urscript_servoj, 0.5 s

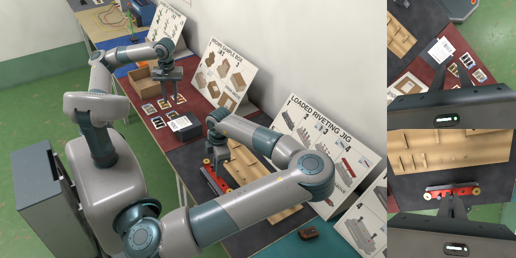R joints 108 18 -95 124 -76 81 120, 422 -8 933, 0 1 -100, -27 -96 -1, 14. L joints 102 75 -77 124 107 -108 -71, 431 411 1001, 0 0 -100, -83 55 -1, 35. Torso joints 594. Base. Camera 28 -600 1804, 33 66 -68, 87 -49 -4
servoj([1.8872, 0.3214, -1.6562, 2.1676, -1.3207, 1.4092, 2.0866]) # right
rq_move(227) # right
servoj([1.7849, 1.3015, -1.3472, 2.1691, 1.8667, -1.8816, -1.2371]) # left
rq_move(185) # left
set_torso([0.594])
set_base([0.000, 0.000, 0.0000])

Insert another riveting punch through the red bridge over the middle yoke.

servoj([1.8766, 0.3187, -1.6644, 2.1724, -1.3386, 1.4019, 2.0942]) # right
rq_move(231) # right
set_base([0.000, 0.000, 0.0004])
